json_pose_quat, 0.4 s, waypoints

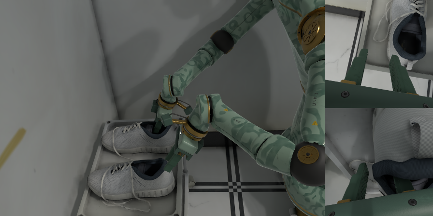R 686 18 458, 40 -9 -91, -3 99 -12, 36. L 605 326 573, 56 10 -82, -1 -99 -13, 36. Camera 486 1030 1292, 13 -80 -59, -99 -9 -11
{"right": {"position": [0.686, 0.018, 0.458], "rotation": [0.202, -0.026, 0.978, -0.053], "gripper": 0.036}, "left": {"position": [0.605, 0.326, 0.573], "rotation": [0.061, -0.953, 0.022, -0.294], "gripper": 0.036}}

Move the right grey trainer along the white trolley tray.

{"right": {"position": [0.681, 0.019, 0.470], "rotation": [0.202, -0.027, 0.978, -0.053]}, "left": {"position": [0.605, 0.326, 0.574]}}
